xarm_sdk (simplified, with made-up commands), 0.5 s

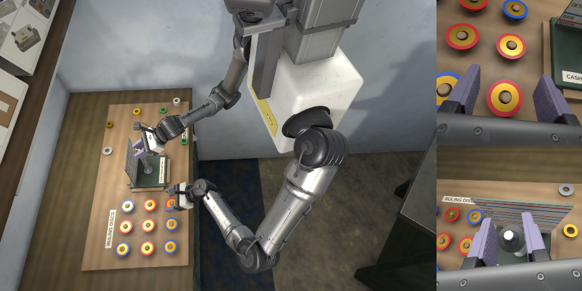R 521 -126 1059, 85 1 -53, 1 -100 0, 33. L 460 52 919, 82 -21 -53, -24 -97 0, 69. Base. Camera 391 515 2068, -15 -49 -86, -95 30 -1
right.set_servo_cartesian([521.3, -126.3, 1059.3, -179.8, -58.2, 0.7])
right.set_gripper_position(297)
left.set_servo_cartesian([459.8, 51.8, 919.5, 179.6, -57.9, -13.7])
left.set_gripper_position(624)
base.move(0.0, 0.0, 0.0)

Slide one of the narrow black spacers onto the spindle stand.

right.set_servo_cartesian([521.7, -126.5, 962.0, -179.8, -58.2, 0.7])
right.set_gripper_position(240)
left.set_servo_cartesian([459.0, 52.3, 898.2, 179.5, -57.8, -13.6])
